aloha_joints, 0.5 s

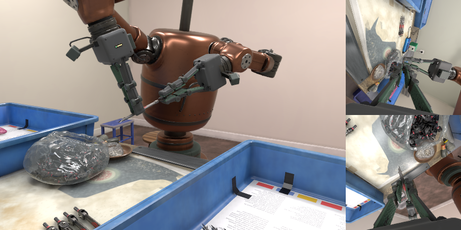R joints -44 127 42 75 144 -80 88, 566 -550 171, 3 37 -93, -100 7 0, 12. L joints 93 4 -63 74 92 -32 72, 571 -455 191, -7 -93 -37, -2 -37 93, 10. Torso joints 235. Camera 1136 -856 289, -79 58 -21, 59 81 1
[1.626, 0.078, -1.096, 1.285, 1.611, -0.551, 1.262, 0.07, -0.759, 2.210, 0.726, 1.310, 2.516, -1.394, 1.543, 0.09, 0.235]

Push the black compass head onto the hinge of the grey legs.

[1.629, 0.060, -1.094, 1.262, 1.613, -0.551, 1.253, 0.00, -0.759, 2.210, 0.726, 1.309, 2.517, -1.394, 1.543, 0.00, 0.235]
